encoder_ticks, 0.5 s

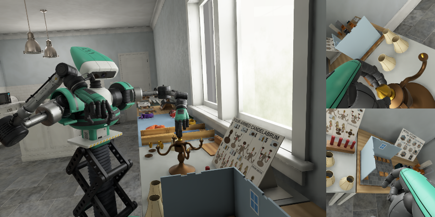R joints 46 73 -5 118 80 -94 21, 436 -335 384, -1 0 -100, 98 18 -1, 40, tips 15 9 117, 15 85 118, 6 43 74, -10 40 66, -22 39 59. L joints 92 57 -89 102 103 -56 -24, 501 136 215, -1 0 -100, -42 91 1, 22, tips 17 -29 124, 24 -66 125, 6 -65 125, -10 -41 57, -21 -41 52. Torso joints 281. Base. Camera 1044 -832 538, -54 83 -16, 84 54 -8
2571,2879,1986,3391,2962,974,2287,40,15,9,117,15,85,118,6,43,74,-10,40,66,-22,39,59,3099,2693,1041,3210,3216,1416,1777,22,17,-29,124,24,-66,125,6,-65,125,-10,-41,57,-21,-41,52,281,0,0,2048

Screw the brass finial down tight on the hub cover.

2569,2880,1987,3391,2962,975,2286,41,15,9,117,15,84,118,6,44,73,-10,40,66,-21,39,59,3072,2480,1092,2877,3437,1027,1062,7,14,-41,120,23,-58,123,6,-60,123,-11,-42,56,-21,-41,51,281,0,0,2048
